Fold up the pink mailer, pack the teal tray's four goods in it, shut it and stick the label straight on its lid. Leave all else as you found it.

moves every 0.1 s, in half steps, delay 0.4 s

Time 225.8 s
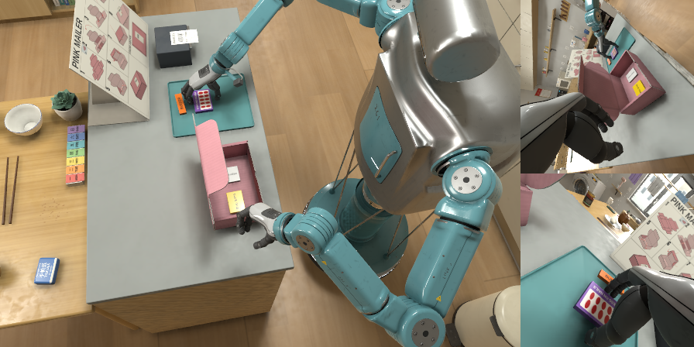C563 R462766454500600500401500484071t515504624i521589625m504590625e536691505 L502725324465591476556500417030t516476625i521431626m504430625e581708274

Rt500504500i500498500m500498501
Rt500506500i500495500m500495501
Rt500506500
Rt500506500i500495500m500495500
Rt500506500i500495500m500495500
Rt500506500i500495500m500495500
Rt500506500i500495500m500495500
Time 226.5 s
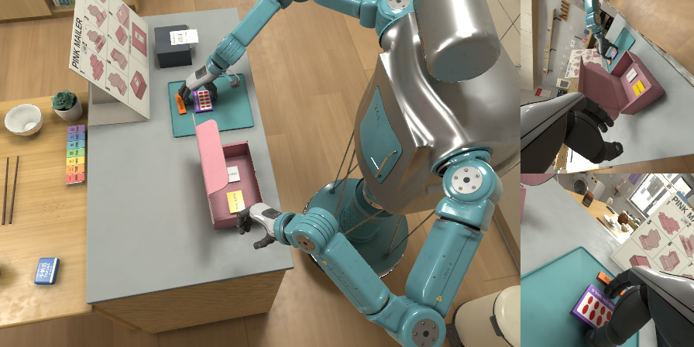C563 R460766453499600499401499484068t515505624i521587625m504587625e535692504 L502725324465591476556500417030t516476625i521431626m504430625e581708274

Rt501506500i500495500m500495500
Rt501501500i501500500m500495500
Rt501503500i500499500m501500500
Rt501507500i500497500m500499500
Rt501511500i500494500m500498500
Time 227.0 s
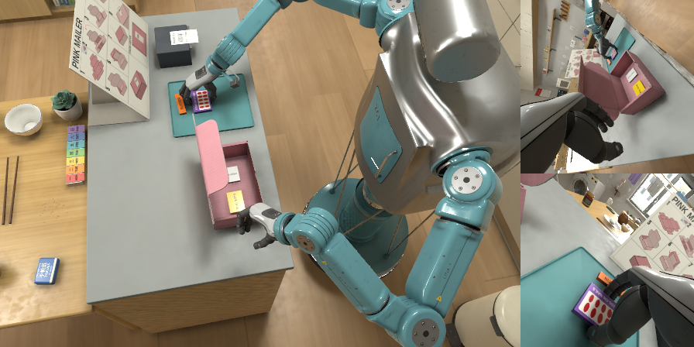C563 R460766453499600499401499484056t515510624i521580625m504581625e535692504 L502725324465591476556500417030t516476625i521431626m504430625e581708274

Rt501512499i500493499
Rt501512499i500492499m500496499
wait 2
R503476501e500482504
R504446498
R508428490
R518432476501498502500
R532440455500498504500
R547450434499498507500
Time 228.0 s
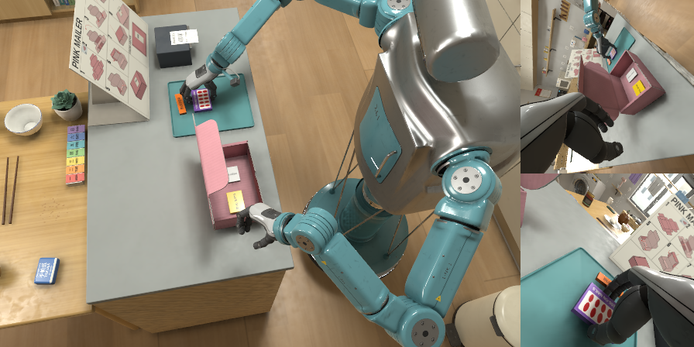C563 R460763453500600500401500484054t515511624i521579625m504580625e535690504 L502725324465591476556500417030t516476625i521431626m504430625e581708274

R557458417498498510500e491490491
R560462406498498510500e481492478
R556472402500498509500e468498460
R549482396499498507500e457498445
R540490391
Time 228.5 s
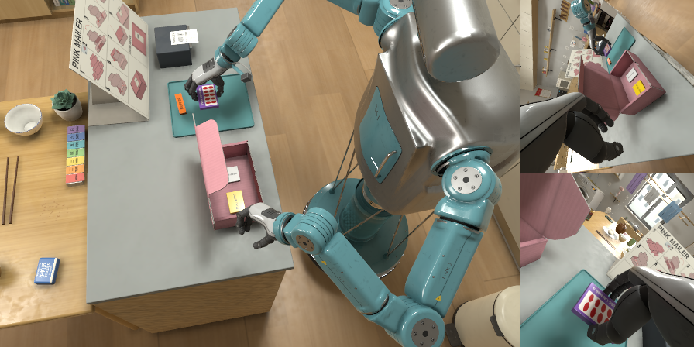C563 R469747442495600499402495482054t515511624i521579625m504580625e536685506 L502725324465591476556500417030t516476625i521431626m504430625e581708274

R532496388500498500500
R531500385500496500500
R530502383499496503500e461510397
R528502384e470508391
R526504385499498503500e478510389
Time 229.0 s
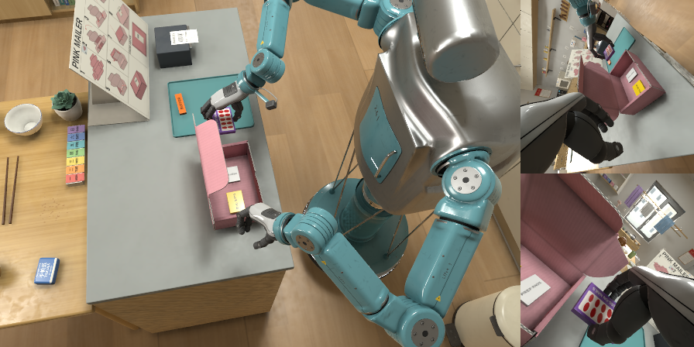C563 R481741417489599498402489481054t515511624i521579625m504580625e527684494 L502725324465591476556500417030t516476625i521431626m504430625e581708274

R524512390t500512499e488514391
R520524399500498500500e497520398
R508544417501498488500e505526414
R497566435503498479500e510534430
R490578458504500480500e512538448
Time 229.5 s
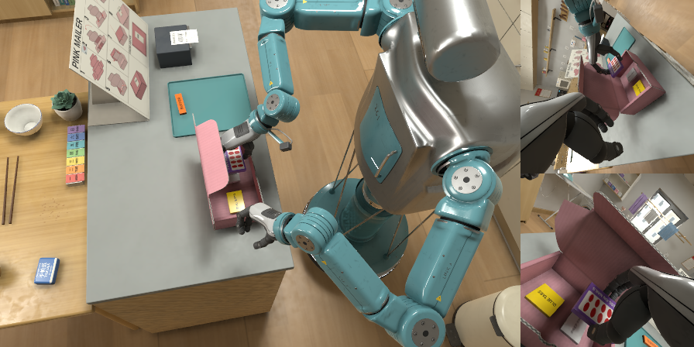C563 R489742383487599497403487479054t515511624i521579625m504580625e517687466 L502725324465591476556500417030t516476625i521431626m504430625e581708274

R490580478502500490500e514540467
R494562492
R497538499
R498520501
hold
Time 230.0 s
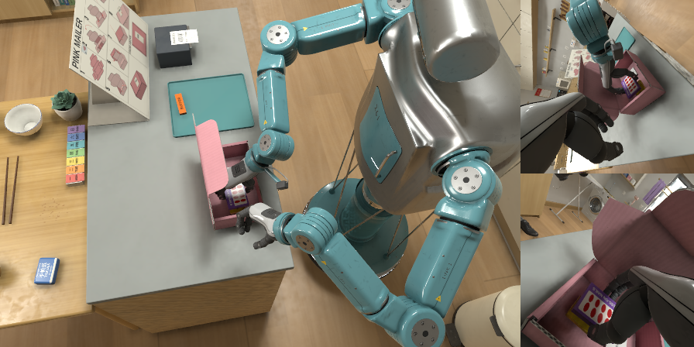C563 R490757365500600501402500478054t515511624i521579625m504580625e519694444 L502725324465591476556500417030t516476625i521431626m504430625e581708274

hold
Rt500509500i499494500m500497500
Rt500503500i500498500m500499500
Rt500499500i500501500m500501500
Rt500499500
Rt500498500i500502500m500502500
Rt500498500i500503500m500503500
Rt500496500i500504500m500504500
Rt500497500i500505500
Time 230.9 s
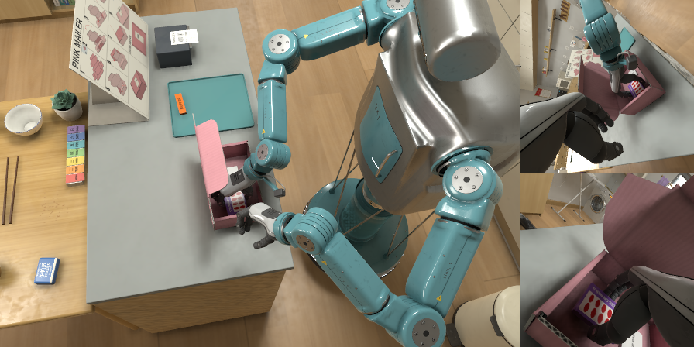C563 R490764365500600500402500478056t514510624i521580626m504581625e520699442 L502725324465591476556500417030t516476625i521431626m504430625e582708274

Rt501499500m500502500
hold
R501494502m500501500
R501464506t500501500
R503434512
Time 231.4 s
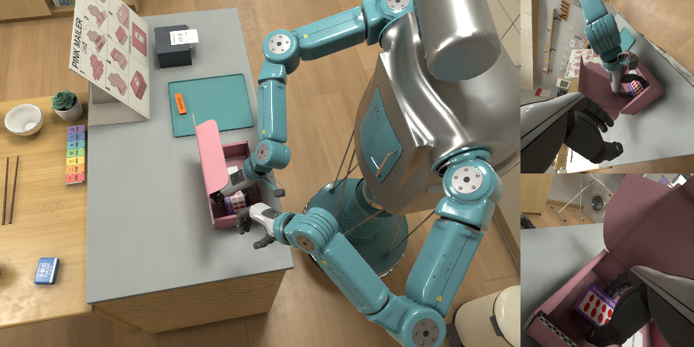C563 R490765365500600500402500478064t514506624i521584625m504585625e520699442 L502725324465591476556500417030t516476625i521431626m504430625e582708274

R504424529498500505500e484456538
R505426548497500512500
R499438571497500517500
R492452587497500517500
R485470602498498510500e504476606
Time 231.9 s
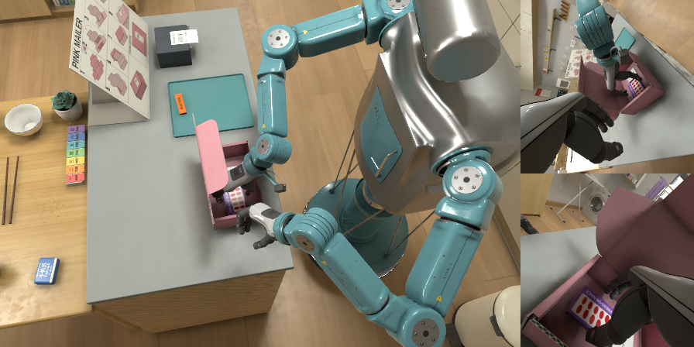C563 R490757366499600500402499478065t515507624i521586625m504586625e519696444 L502725324465591476556500417030t516476625i521431626m504430625e582708274

R477482609500496500500e515476610
R472492612e524482610
R468496613502498495500e533486606
R468500613502498495500e540486603
R465498611501498497500
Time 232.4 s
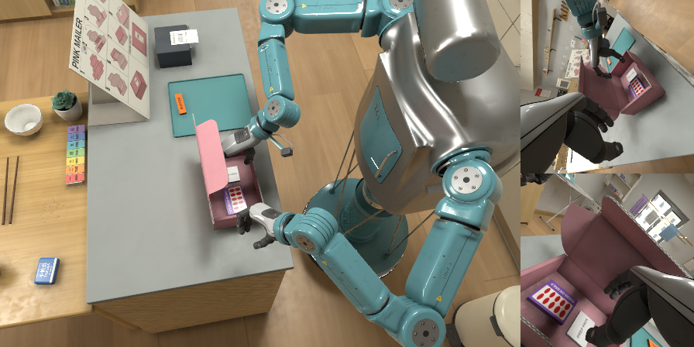C563 R488742385487599497404486478065t515507624i521586625m504586625e517688466 L502725324465591476556500417030t516476625i521431626m504430625e582708274

R460502604503496497500
R448506598502496495500
R432512586501498493500
R419518577501498493500e510496513
R410522568502498495500e495496494
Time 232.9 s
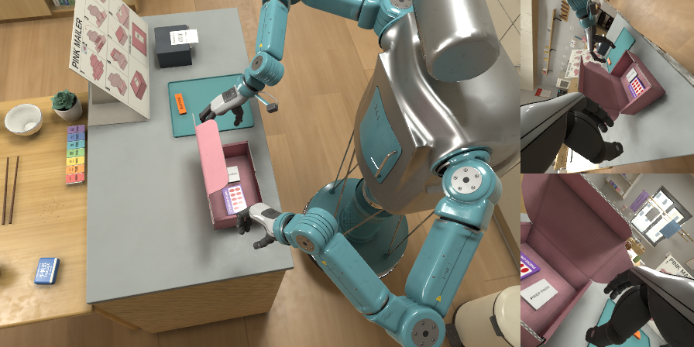C563 R480741416490599497404490475065t515507624i521586625m504586625e527684494 L502725324465591476556500417030t516476625i521431626m504430625e581708274

R404524564502498495500
R401524563504498494500
R408522560502498495500
R444514537
R481506511
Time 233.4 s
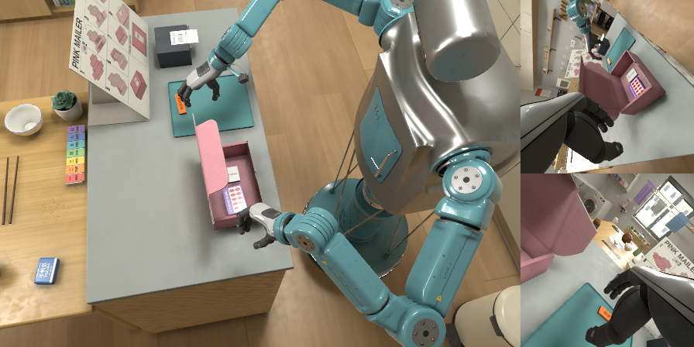C563 R462745438496600498404496472065t515507624i521586625m504586625e532683502 L502725324465591476556500417030t516476625i521431626m504430625e582708274

hold
hold
hold
hold
hold
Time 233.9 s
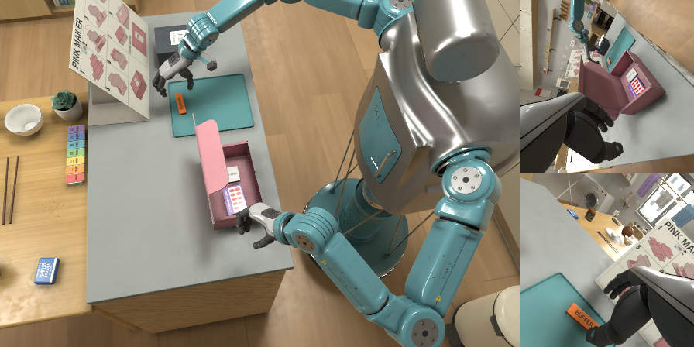C563 R444749450500600499404500471065t515507624i521586625m504586625e527685495 L502725325465591476556500417030t516476625i521431626m504430625e581708274

R501502502502500499500
hold
hold
hold
Rt500506500i500495500m500494500
Rt500512500i500489500m500489500
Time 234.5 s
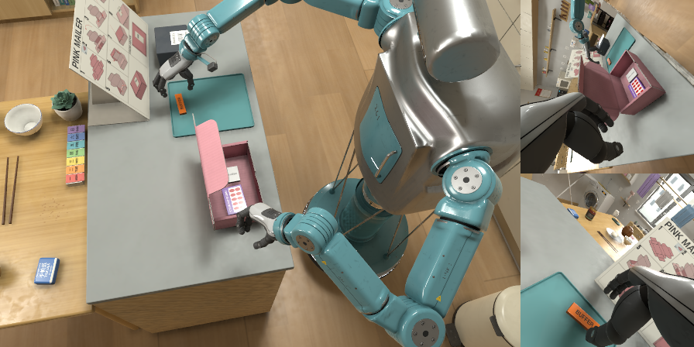C563 R444750450500600500404500471065t515507624i521586625m504586625e527685494 L502725324465591476556500417030t516476625i521431626m504430625e581708274

Rt500513500i500488500m500488500
Rt500502500i500496500m500497500
Rt500504500i500498500m500499500
Rt500499500i500497500m500498500
Rt500503500i500495500m500495500
Rt500504500
Rm501500500
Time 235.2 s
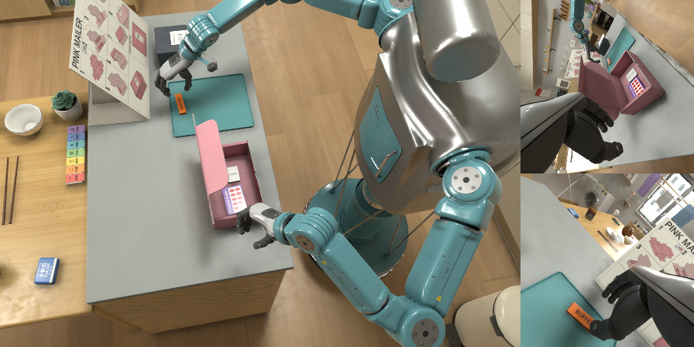C563 R444750450500600500404500471044t515517624i521576626m504576625e527685494 L502725324465591476556500417030t516476625i521431626m504430625e581708274

Rt500501500m500499500
Rt500501500i500498500
Rt500505499i500496499m500497500
Rt500502500i500499500m500500501
R499500503t500501500i500502500
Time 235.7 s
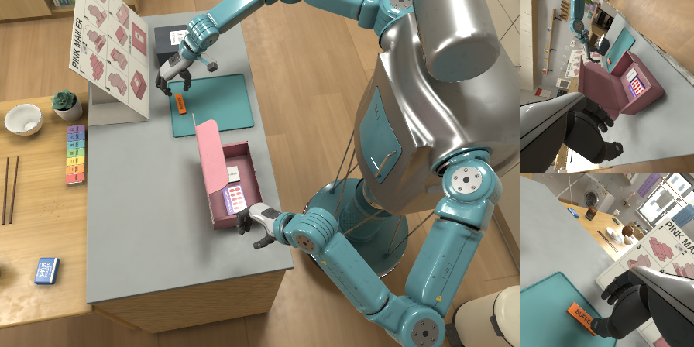C563 R444750450500600500404500471036t515521624i521571626m504572625e527685494 L502725324465591476556500417030t516476625i521431626m504430625e581708274

Rt500498500m500501500
Rt500499500
hold
R499500503
hold
hold
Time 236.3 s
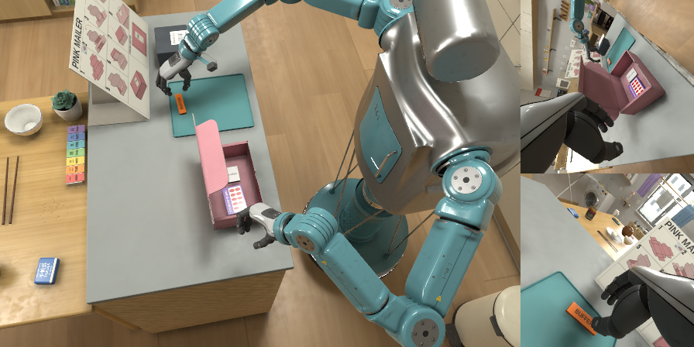C563 R444750450500600500404500471034t515523624i521572625m504572625e527685494 L502725324465591476556500417030t516476625i521431626m504430625e581708274

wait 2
R508530503
R513560505
R511566504
R504554500
R501542497e497514488
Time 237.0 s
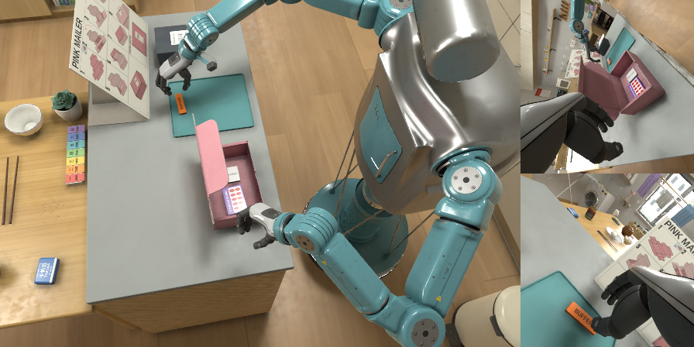C563 R444750451500600500404500471034t515522624i521572625m504572625e527685495 L502725324465591476556500417030t516476625i521431626m504430625e581708274

R499530498
R500516500
hold
R506500504
R513498505
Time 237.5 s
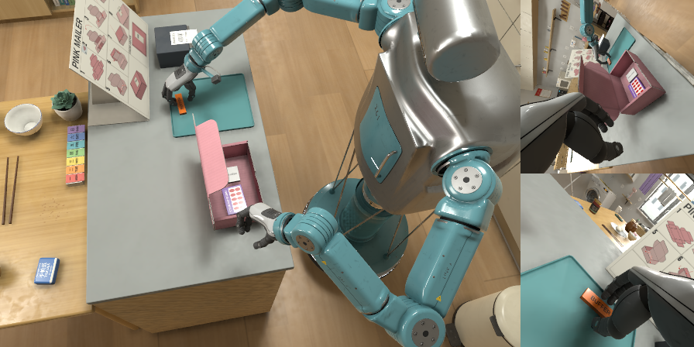C563 R446765451500600500404500471034t515522624i521572625m504572625e528692493 L502725324465591476556500417030t516476625i521431626m504430625e581708274

R516498506
R515500504
R510500502
R502502499
R490506498
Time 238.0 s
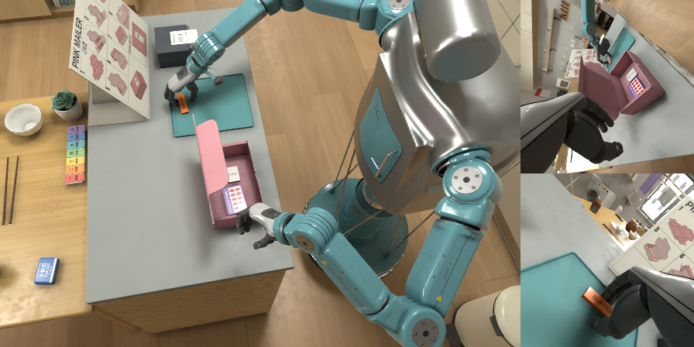C563 R448766452500600500404500471034t515522624i521572625m504572625e528692494 L502725324465591476556500417030t516476625i521431626m504430625e582708274

R482510495
R487510495
hold
hold
hold
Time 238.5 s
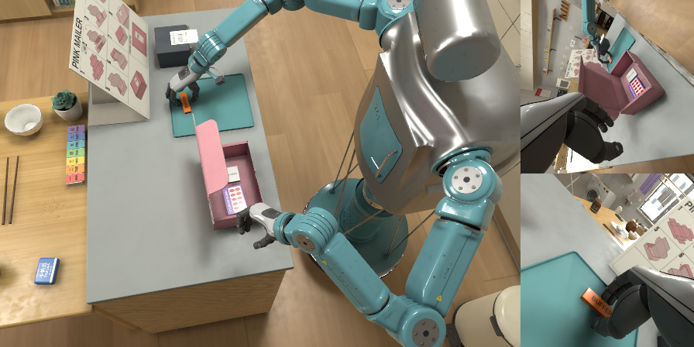C563 R448766452500600500404500471034t515522624i521571625m504572625e529692495 L502725324465591476556500417030t516476625i521431626m504430625e582708274

Rt500505500i500496500m500495500
hold
Ri500496500m500495500
Rt500505500i500495500m500495500
Rt500505500i500496500m500495500
Rt500506500i500495500m500495500
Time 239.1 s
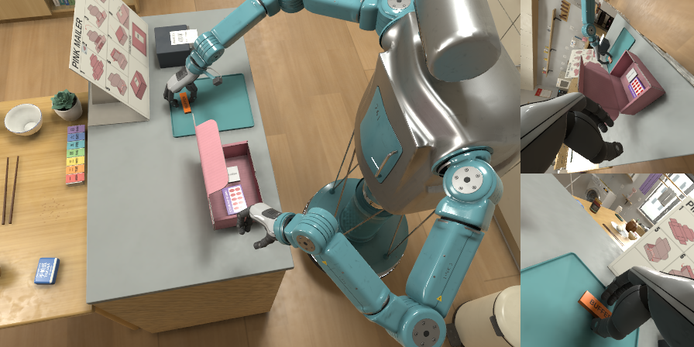C563 R447766451500600500404500471034t515521624i521570625m504569625e528693493 L502725324465591476556500417030t516476625i521431626m504430625e582708274

Rt500507500i500495500m500495500
Rt500508499i500495500m500495500
Rt500508499i500495500m500495500
Rt500506499i500495500m500495500
Ri500499499m500499499
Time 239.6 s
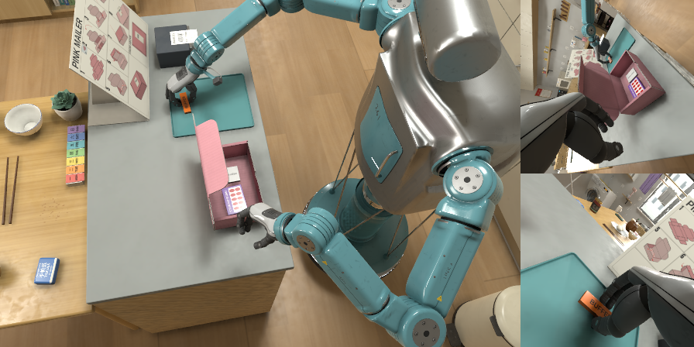C563 R447766451500600500404500471025t515523625i521563625m504562625e528692493 L502725324465591476556500417030t516476625i521431626m504430625e582708274

Rt501509498i500498499m500499499
Rt501514497i499496498m500498498
Rt501515496i499494498m500497498
Rt501514497i499493498m500496498
hold
hold
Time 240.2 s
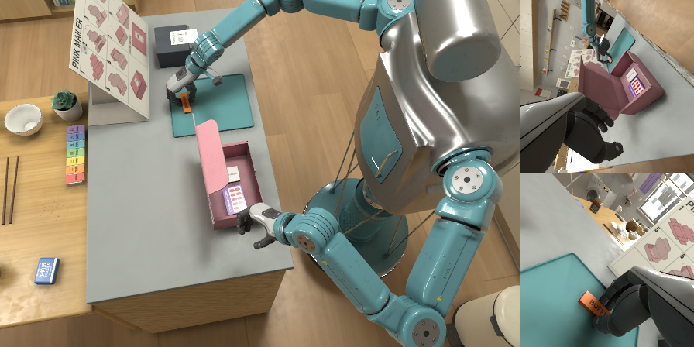C563 R447766451500600500404500471019t515524625i521559625m504558625e528692493 L502725324465591476556500417030t516476625i521431626m504430625e582708274

R500480500
R504450498
R509430491
R524432485499500503500e512460525
R544444467498502505500e515466528
R566456452498502505500
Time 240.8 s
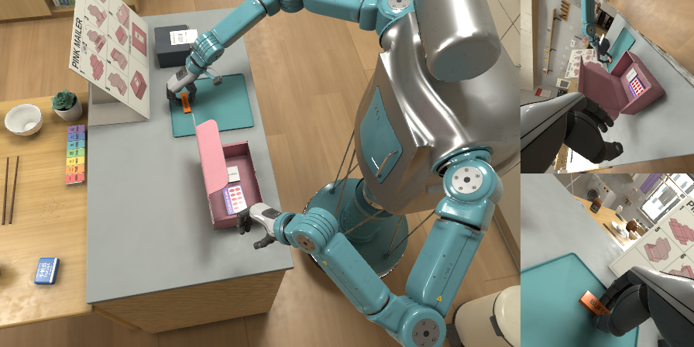C563 R447765451501600500404501471018t515526625i521559625m504558625e528692494 L502725324465591476556500417030t516476625i521431626m504430625e582708274

R583462440499502507500
R588464433497502508500
R586470428497502508500
R581476423496502506500
R567486412497504503500e473500464
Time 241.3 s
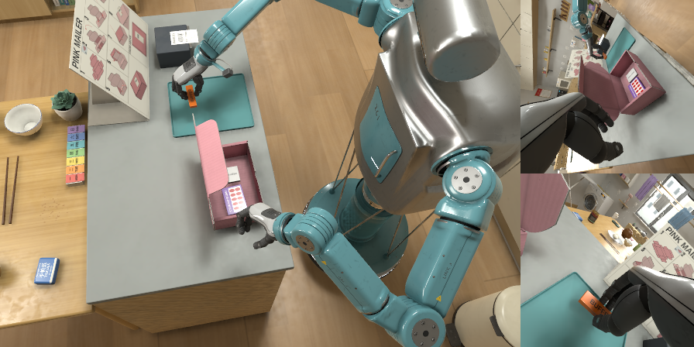C563 R456749444497600499404497472017t515526625i521559626m504559625e532684501 L502725324465591476556500417030t516476625i521431626m504430625e582708274

R552494402499504503500e456502439
R540500391499504503500e449508418
R535504389e451514403
R530512392499502503500e459518400
R524524399500502500500e468522400
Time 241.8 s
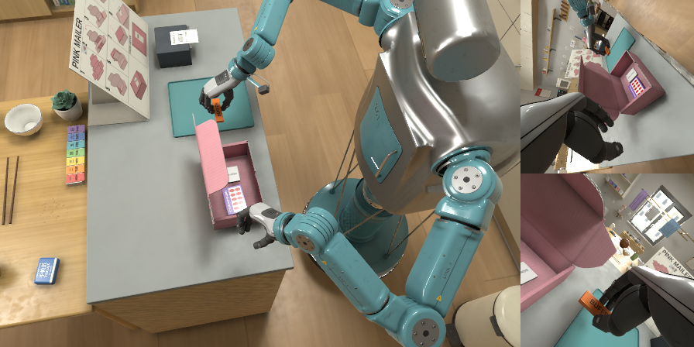C563 R477742425489599497404489475017t515526625i521559626m504559625e531684500 L502725325465591476556500417030t516476625i521431626m504430625e581708274

R510548416503502488500e478528409
R496566438505502478500e487530424
R491578460504500480500e496534449
R490578478e503538468
R494562492
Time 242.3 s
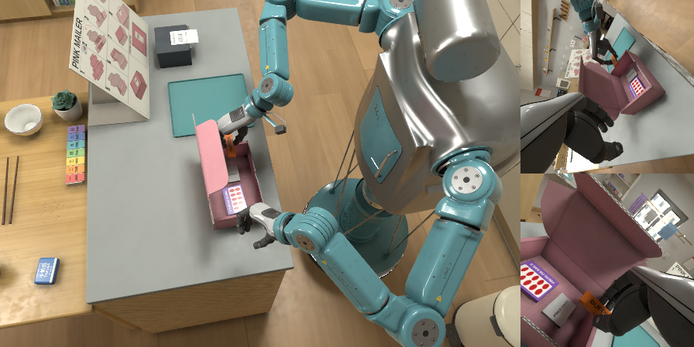C563 R486744396488599497403487477017t515526625i521559626m504559625e520687476 L502725324465591476556500417030t516476625i521431626m504430625e581708274

R499540498
R500518500500500500500
Rt500512497
hold
hold
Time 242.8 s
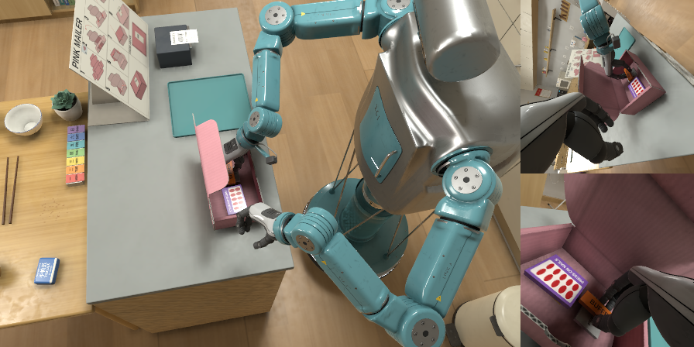C563 R485762386500600500402500478017t515526625i521559626m504559625e519696463 L502725324465591476556500417030t516476625i521431626m504430625e581708274

Rt500506499i500496499m500498500 L497500499497522512500
Rt501500500i500501500m500499500 L497500499494542525500
Rt500499500m500501500 L498500496494550529500
R501498502t500498500i500502500m500502500 L496498495494552531500
R503468507t500498500i500502500m500503500 L494500496494552531500
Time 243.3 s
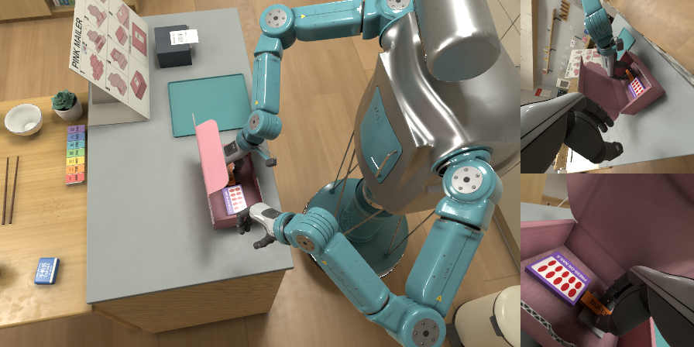C563 R485764386500600500402500478018t514526625i521559625m504559625e519697462 L502725325464590477555500416030t516476625i521431626m504430625e581708274

R507430515500496500500t500497500i500503500m500503500 L493500494494552529500
R512412530500480500500t501495500i500510500m500509500e498444554 L489502494494552529500
R516416545500460500500t501498500i500509500e508440580 L480504494494554529500
R518420558500446500500t501501500e521442603 L464508492498556525500
R517426567500438500500m500503500 L452510491503556521500
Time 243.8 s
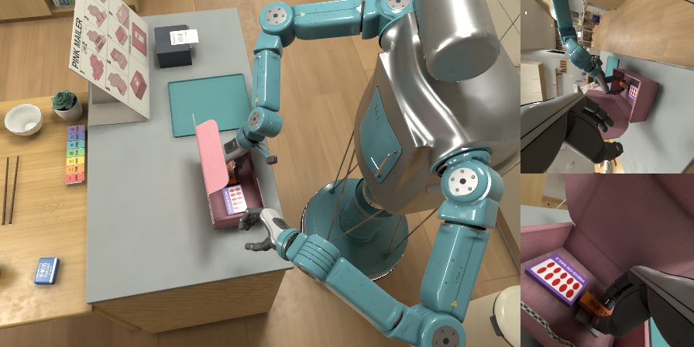C563 R485759387500600500403500477023t514524625i521561626m504561626e519696463 L500724325434575496510504401030t516476625i521431626m504430625e591708270

R516434568503438507500 L443512491506556517500
R512442565507442516500 L443512491505552515500
R509450562512444525500 L463508495502534510500
R505456559513446534500 L485504500500514504500
R503460556512448536500
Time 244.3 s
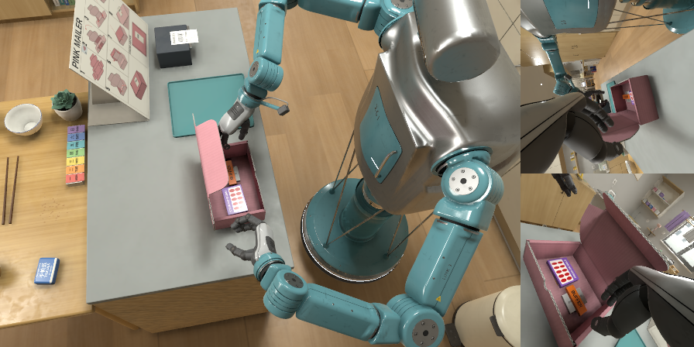C563 R489738401498600500420499439033t515522625i521570626m504570626e522682485 L491725324426558533460501408030t516476625i521431626m504430625e583713275

R503462554512448536500e552484560
R496468548510446537500e549488550
R489478543510446537500e546498543 L499500498
R482490532507446534500e536500532
R477500522502448532500e524508520
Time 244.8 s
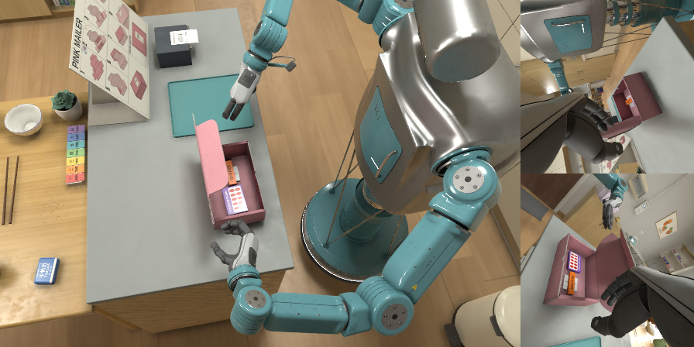C563 R490725417469595503461490408033t515523625i521571626m504571626e534676504 L484726324431553550442500419030t516476625i521431626m504430625e569712284

R468508512501448530500e508522507
R465512510501448530500e497538499
R463514506501448530500e494550496
R460514505499446531500e484552485
R454514501496442530500
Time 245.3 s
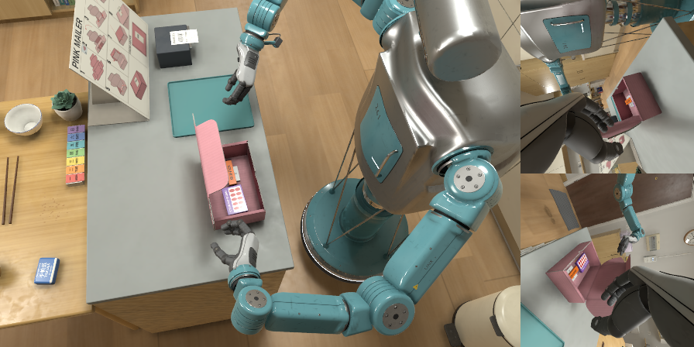C563 R486721424445582488507491401033t515523625i521571626m504571626e545675515 L484726323431553549442500419030t516476625i521431626m504430625e569712284

R445514495491438524500
R442514489489440518500
R445512486489448514500
R449510486490456511500e437528401
R464508488493468508500e452520414
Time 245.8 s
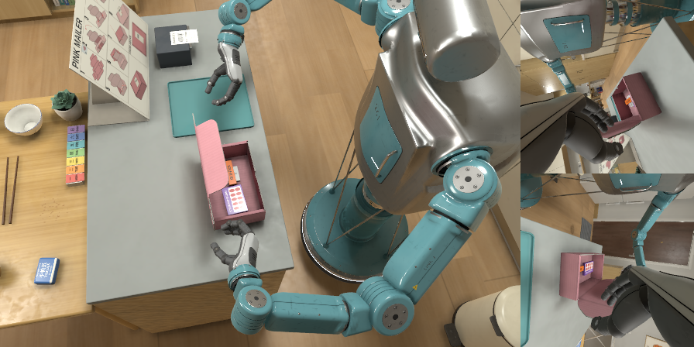C563 R474724425439564453560499420033t515523625i521571626m504571626e542687512 L484726323431553549442500419030t516476625i521431626m504430625e569712284

R484508494497484503500
R496502500
hold
hold
hold
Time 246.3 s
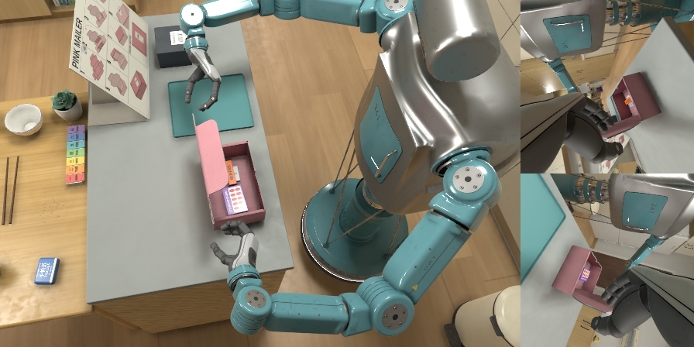C563 R463726420459553426587499451033t515523625i521571626m504571626e526696490 L484726323431553549442500418030t516476625i521431626m504430625e569712284

hold
R498500501 L502498499
hold
hold
hold
R507502473497496503500e499516489 L493504527503504503500
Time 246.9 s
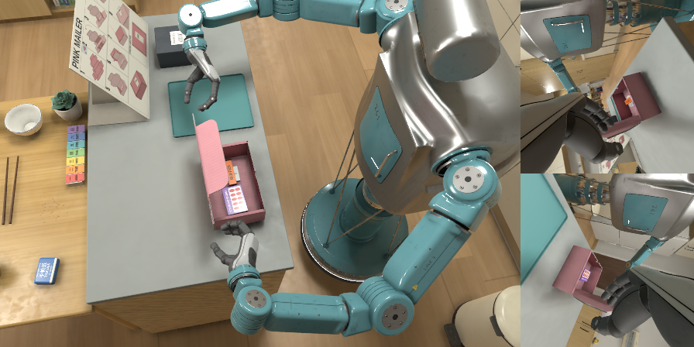C563 R462726420459553426587500451033t515523625i521571626m504571626e526696488 L484726323431553549442500419030t516476625i521431626m504430625e569712284

R511506447494494505500e496526477 L485508553505506506500
R502514442e492520468 L477514555
R494516452e487510466 L474516540501502502500
R494512472 L481512522
hold
hold
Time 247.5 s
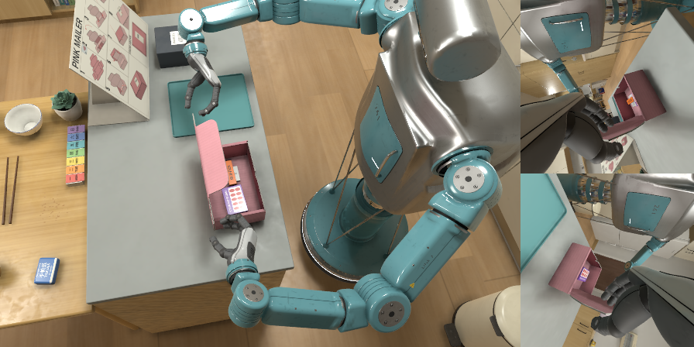C563 R464727415459551424588500453033t515523625i521571626m504571626e525699486 L483727329431551552440500420030t516476625i521431626m504430625e568713286

hold
L500500500
R500502500
hold
hold
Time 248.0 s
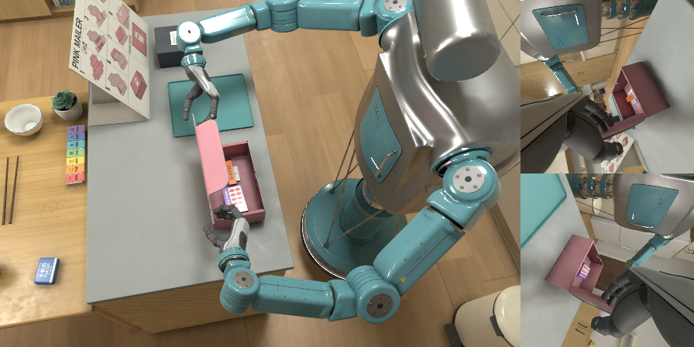C563 R463729408459550423588500453033t515523625i521571626m504571626e524700481 L479729334431550552439500420030t516476625i521431626m504430625e564714290

hold
Rt500506500i500494500m500494500 Lt499494500i500507500m500505500
hold
Rt500506500i500494500m500494500 Lt500494500i500507500m500505500
Rt500505500i500494500m500494500 Lt500495500i500507500m500505500
Rt500505500i500494500m500494500 Lt500495500i500507500m500505500
Rt500505500i500494500m500494500 Lt500495500i500507500m500505500
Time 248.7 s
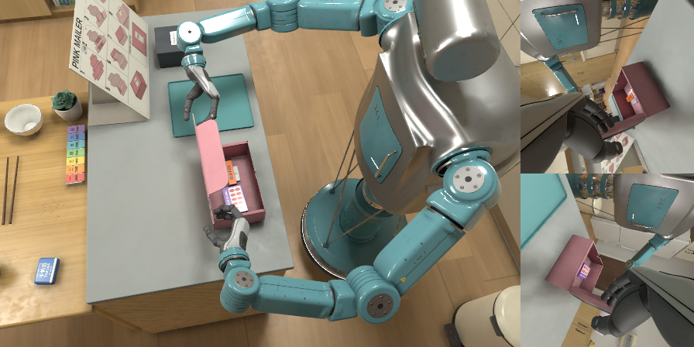C563 R463729408459550423588500453028t515525625i521568626m504568626e524700481 L479729334431550552439500420024t515473625i521434626m504433625e564714290

Rt500505500i500494500m500498500 Lt500497500i500507499m500505500
Rt500500499i500494500m500499499 Lt501494498i499505498m500503499
Ri500493500 Lt502480492i499512494m500507496
Rt500508498i500495498m501495498 Lt504468485i498518490m500511494
Rt502522493i499488494m501491497 L500500500t504467483i498521489m500512494
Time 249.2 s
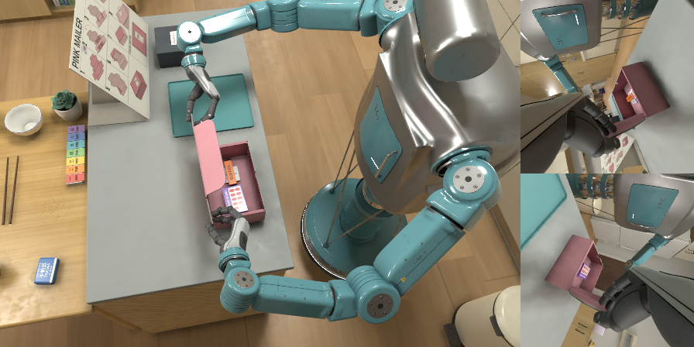C563 R463729408460550423589500453013t515532625i521559626m504561627e524700481 L479729334431550552439500420010t515467625i521444626m504439626e564714290

Rt504534486i499481489m501488495
R504502500500508500500t505534483i499480489m500487494 L503500503500492500500t504470485m501511495
R513502499498522501500i499479489 L511502506501478502500i498521489
R522500499496532502500t505531484m501487494 L518500510502468504500
R524500500495534502500 L520500511502464505500
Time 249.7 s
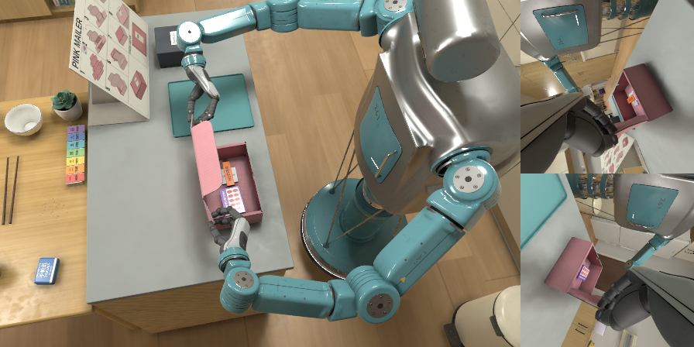C563 R463729408460550423589500454002t515537624i520551624m504558625e524700481 L479729335431550553439500421000t515461623i522449624m504442624e564714290

R521500497497536503500 L518500511502462504500
R522502494498538501500 L517500514501462502500
R523500494498538501500e528484547 L519500518501464502500
R523500494500536500500e520470539 L517500518500464500500
R520500491500534500500 L514498520500464500500
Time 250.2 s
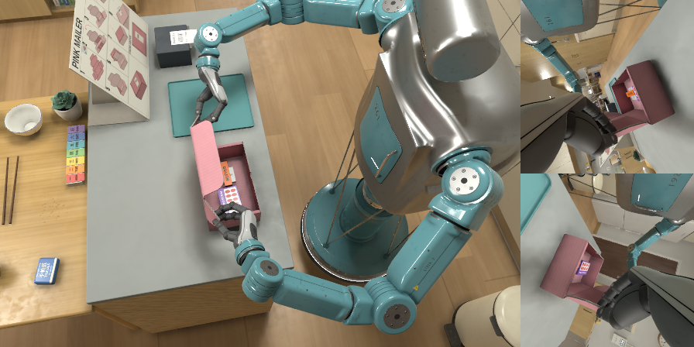C563 R466730408443548433576500435000t515540623i521551624m506556625e530703493 L482729336420548536459500409000t515460623i520448624m505443624e574719285

R517502488500532500500 L512498521501468502500
R516500486500528500500 L508498523501472502500
R516500486500522500500 L507500519500478500500
R515500484500518500500 L504500518500482500500
R513500485500518500500 L505500515500482500500e497520517
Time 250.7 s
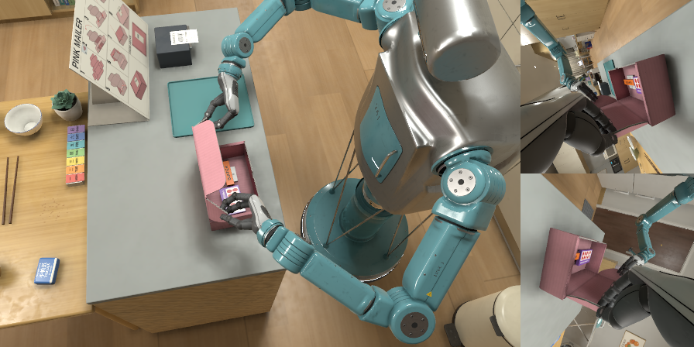C563 R471730406425547454552500415000t515540623i521551624m506556625e537699503 L486729341413548509490500401000t515460623i520448624m505443624e584721281

R512502483498518501500 L505500520499482503500i499522488m500507496e495524522
R511502482498518501500 L502502523499482503500
R511502480499518503500 L501502526499484503500
R510500478499518503500 L503502525499484503500
R515506484498512505500 L510506522500488504500
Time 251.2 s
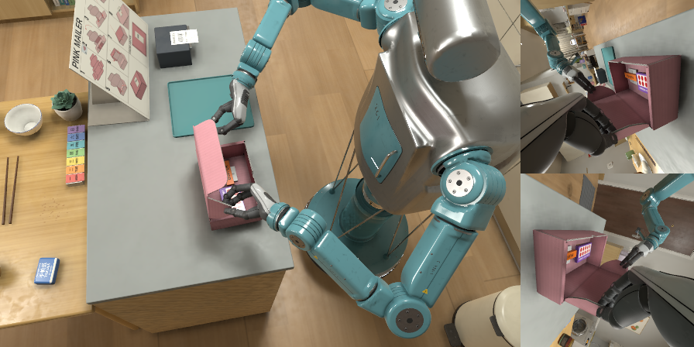C563 R475730403418547468537501407000t516540623i521551625m506554624e536696504 L488729344412547494507500400000t515460623i520449624m505445624e585726284

R523514496497506508500 L517514514499494507500
R526522504498502510500 L524520509498500510500t503472485i498523487m500504498
R526524504499500512500 L526522508496502511500
R524526504499500512500 L526524508496502511500
R524526504498500510500 L524526509496500511500
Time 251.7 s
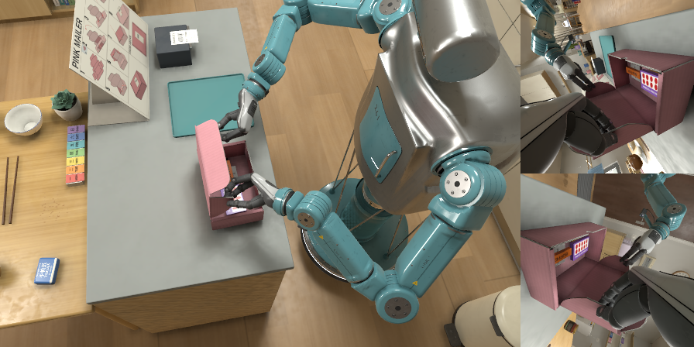C563 R478731399412544480522500402000t516541623i521552625m506553624e537709499 L489730350413544480522500403000t516459623i520448625m504446623e584734292

R522528505498498510500 L523528507496500511500
R520532504499498512500 L520532506497502512500
R518536505498500514500t504530484i498478488m499493496 L520534504497502512500
R516536506498500514500 L517536503495502513500
R514536507498498514500 L516536501495502513500
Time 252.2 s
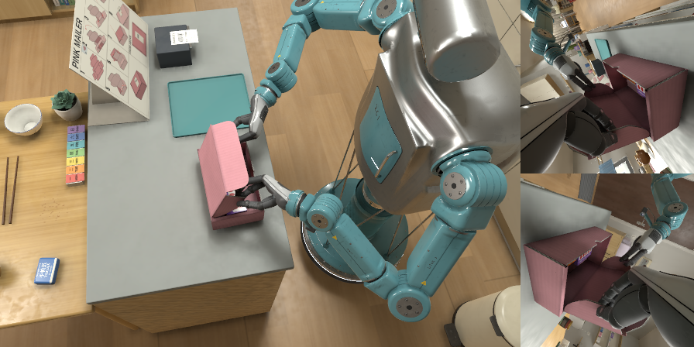C563 R484735400408534479522500402000t516541623i521552625m506552623e545718501 L495735351408534479522500403000t516459622i522448625m504447622e594739294

R513536505498498514500 L516536501495502513500
R509528505 L512528501497502508500
R503514503499500503500
R501506502
Li497524486m500503499
